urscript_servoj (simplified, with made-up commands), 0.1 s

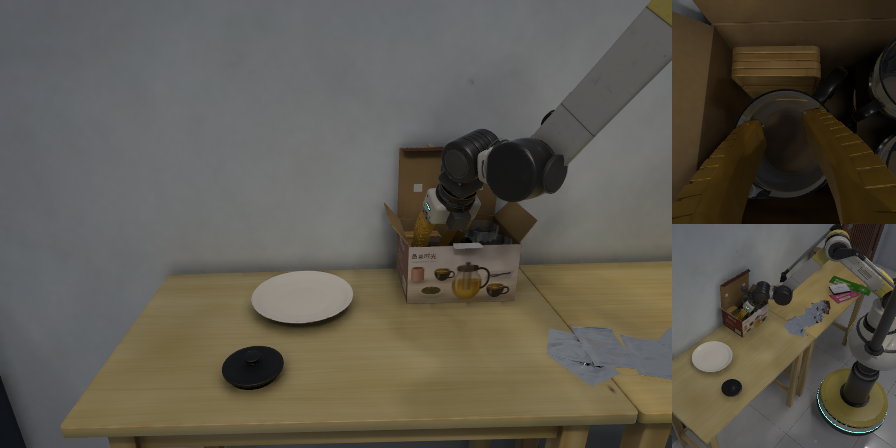R joints -33 55 144 -12 62 -156, 667 364 80, 49 11 -86, 21 -98 0, 38. Torso joints 91. Camera -179 553 475, 93 0 -36, -1 -100 -3
servoj([-0.5835, 0.9594, 2.5104, -0.2073, 1.0828, -2.7166])
rq_move(168)
set_torso([0.091])

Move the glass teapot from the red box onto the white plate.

servoj([-0.5838, 0.9530, 2.5030, -0.2077, 1.0869, -2.7174])
rq_move(156)
